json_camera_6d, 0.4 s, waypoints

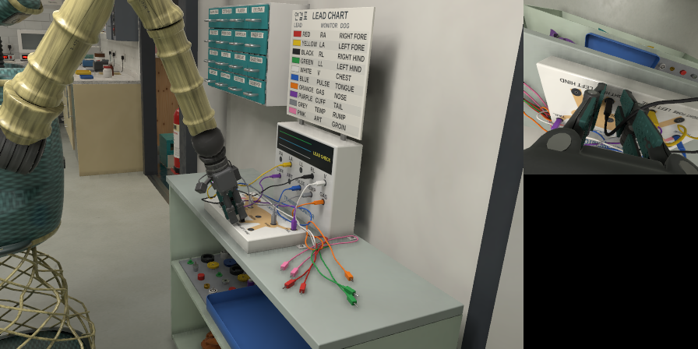R -77 109 1356, 29 86 42, -42 -28 86, 27. Base. Camera 1328, 4 -96 -29
{"arm": {"position": [-0.077, 0.109, 1.356], "rotation": [-0.859, 0.426, -0.285, -0.423, -0.276, 0.863], "gripper": 0.027}, "base": [0.000, 0.000, 0.000]}

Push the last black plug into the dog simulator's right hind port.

{"arm": {"position": [-0.076, 0.102, 1.354], "rotation": [-0.859, 0.425, -0.285, -0.423, -0.276, 0.863], "gripper": 0.027}, "base": [0.000, 0.000, 0.000]}
